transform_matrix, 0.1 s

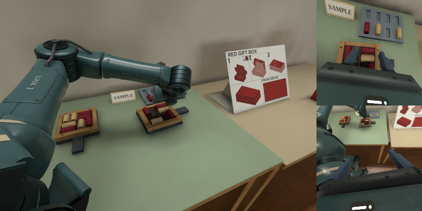R 249 -283 1215, 35 70 -62, 92 -37 10, 110. L 537 328 928, 43 54 -73, 78 -62 0, 58. Base. Head 34 34. Camera 102 50 1248, 68 47 -56, 57 -82 0
right matrix: 0.161 0.923 0.349 0.249 0.605 -0.372 0.704 -0.283 0.779 0.098 -0.619 1.215; gripper: 0.110
left matrix: 0.452 0.784 0.426 0.537 0.570 -0.621 0.538 0.328 0.686 -0.001 -0.728 0.928; gripper: 0.058
base: 0.000 0.000 0.000
head: 0.601 0.594

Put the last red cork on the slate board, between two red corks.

left matrix: 0.536 0.674 0.509 0.540 0.488 -0.739 0.464 0.338 0.689 0.000 -0.725 0.940
